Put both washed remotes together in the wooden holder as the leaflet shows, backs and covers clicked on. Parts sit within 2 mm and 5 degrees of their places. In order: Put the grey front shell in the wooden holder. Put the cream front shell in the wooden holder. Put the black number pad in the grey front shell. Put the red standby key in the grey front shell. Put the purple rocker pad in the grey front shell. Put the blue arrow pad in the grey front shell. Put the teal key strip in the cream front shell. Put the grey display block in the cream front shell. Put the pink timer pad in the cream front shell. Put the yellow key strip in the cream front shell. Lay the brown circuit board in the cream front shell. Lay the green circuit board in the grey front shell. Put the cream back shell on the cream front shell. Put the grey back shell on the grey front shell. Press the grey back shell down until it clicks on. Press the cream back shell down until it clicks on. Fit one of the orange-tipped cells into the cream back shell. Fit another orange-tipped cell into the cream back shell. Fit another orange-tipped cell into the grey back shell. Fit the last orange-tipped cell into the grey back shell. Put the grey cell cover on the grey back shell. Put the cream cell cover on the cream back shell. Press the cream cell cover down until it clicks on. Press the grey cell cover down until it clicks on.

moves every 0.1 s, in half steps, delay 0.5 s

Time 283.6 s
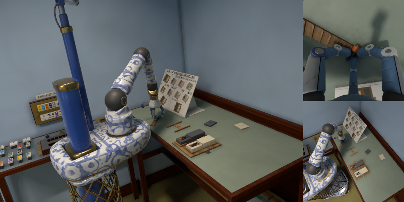C520 R485688677500600500531500595013t500486633i512508633m488507633e476563624

Rt500506497i496496497m504496497
Rt500507496
Rm502495498
hold
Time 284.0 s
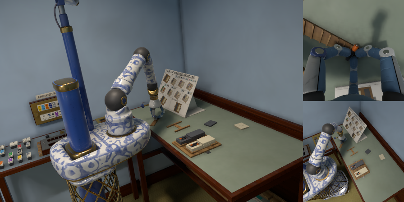C520 R485688677500600500531500595010t500485633i510507632m490507632e476563624

hold
R500498500
R500496500
R500496500
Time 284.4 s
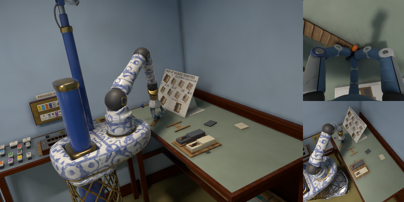C520 R485688677500600500531500595007t500485633i508507631m493507631e476563624

R500492500t500507495i499495498m501494498
R500486500
R500480500
R500480500
